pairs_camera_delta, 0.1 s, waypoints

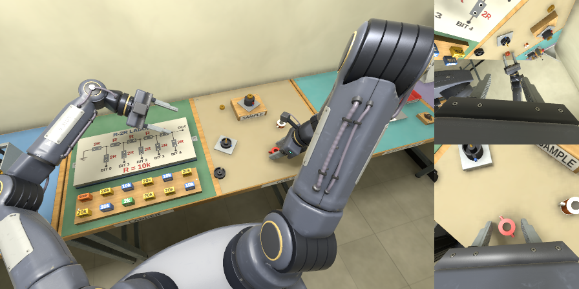R 220 20 794, -38 33 86, 51 -71 49, 58. L -148 -77 679, 90 28 34, 28 -96 5, 64. Camera 692, 0 -57 -82

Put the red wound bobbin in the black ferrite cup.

R: position x=+0 y=-1 z=-1 rotation rx=+0.6 ry=+0.5 rz=+0.6 | L: position x=-1 y=+1 z=+0 rotation rx=+0.1 ry=+0.1 rz=+0.1
